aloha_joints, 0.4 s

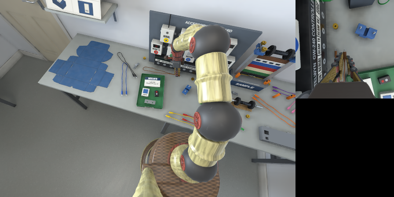R joints -4 29 34 75 -15 46 118, 663 -7 78, -4 -19 -98, -97 22 0, 10. Torso joints 191. Base. Camera 43 195 910, 42 2 -91, 5 -100 0
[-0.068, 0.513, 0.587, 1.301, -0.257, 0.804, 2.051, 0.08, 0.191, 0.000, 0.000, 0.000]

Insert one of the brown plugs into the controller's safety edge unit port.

[-0.105, 0.238, 0.582, 1.504, -0.263, 0.866, 1.921, 0.00, 0.191, 0.000, 0.000, 0.000]
